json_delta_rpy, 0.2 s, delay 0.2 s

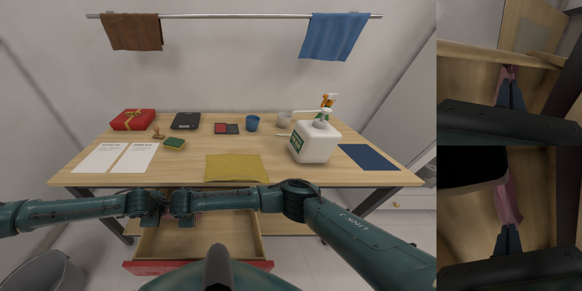R 406 101 660, 37 1 -93, 93 1 37, 3. L 409 220 658, 37 1 -93, 93 0 37, 4. Base. Head 0 38. Camera 116 0 1218, 79 0 -62, 0 -100 0

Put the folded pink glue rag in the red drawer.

{"right": {"position": {"x": -4.1, "y": 0.0, "z": -2.9}, "rotation": {"roll": 0.0, "pitch": 1.2, "yaw": 0.0}}, "left": {"position": {"x": -3.6, "y": -0.1, "z": -3.5}, "rotation": {"roll": 0.0, "pitch": 0.8, "yaw": 0.0}}}
